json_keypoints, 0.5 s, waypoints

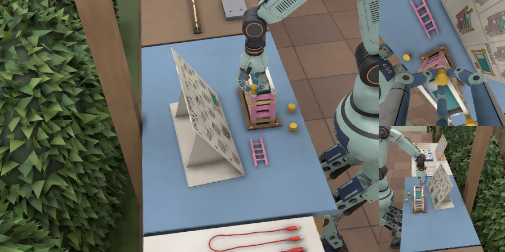R 335 -65 184, 0 0 -100, 54 -84 0, 21, tips 0 -18 146, 17 9 146, -16 9 147. Base. Camera 548 1048 1164, 1 -70 -71, -99 8 -10
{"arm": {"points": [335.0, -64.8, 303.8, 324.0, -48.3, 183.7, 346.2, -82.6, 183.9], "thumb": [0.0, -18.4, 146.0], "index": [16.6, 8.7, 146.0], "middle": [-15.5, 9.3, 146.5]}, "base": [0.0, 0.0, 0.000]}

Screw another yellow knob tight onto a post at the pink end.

{"arm": {"points": [334.2, -65.7, 301.7, 342.3, -54.6, 181.8, 328.0, -76.2, 181.7], "thumb": [0.0, -7.9, 141.3], "index": [3.3, 2.4, 139.4], "middle": [-1.2, 0.6, 138.7]}, "base": [0.5, -0.1, 0.000]}
